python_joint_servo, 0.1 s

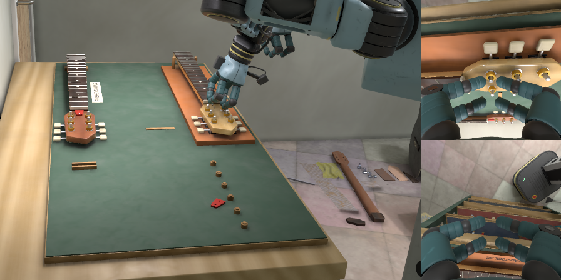R joints 113 55 -122 104 -81 74 82, 474 -265 102, 0 0 -100, -78 63 0, 13, tips 19 -15 109, 19 15 109, -19 14 109, -19 -14 109. L joints 100 26 -115 110 -108 80 -144, 461 109 60, 30 23 -93, -62 79 0, 13, tips 19 15 109, 19 -14 109, -19 -14 109, -19 14 109. Torso joints 720. Base. Camera -195 1331 574, 44 -81 -40, -86 -50 7
right.servo_j([1.970, 0.962, -2.137, 1.813, -1.407, 1.293, 1.440])
right.gripper.move(0.013)
right.move_thumb(0.019, -0.015, 0.109)
right.move_index(0.019, 0.015, 0.109)
right.move_middle(-0.019, 0.014, 0.109)
right.move_ring(-0.019, -0.014, 0.109)
left.servo_j([1.741, 0.460, -2.006, 1.928, -1.888, 1.389, -2.522])
left.gripper.move(0.013)
left.move_thumb(0.019, 0.015, 0.109)
left.move_index(0.019, -0.014, 0.109)
left.move_middle(-0.019, -0.014, 0.109)
left.move_ring(-0.019, 0.014, 0.109)
torso.move(0.720)
base.move(0.000, 0.000, 0.000)

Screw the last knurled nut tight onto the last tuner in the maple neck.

right.servo_j([1.969, 0.962, -2.137, 1.812, -1.407, 1.293, 1.439])
right.move_thumb(0.019, -0.015, 0.110)
right.move_index(0.019, 0.014, 0.109)
left.servo_j([1.699, 0.392, -1.959, 1.809, -1.763, 1.525, -2.171])
left.gripper.move(0.012)
left.move_index(0.019, -0.015, 0.109)
left.move_middle(-0.019, -0.015, 0.109)
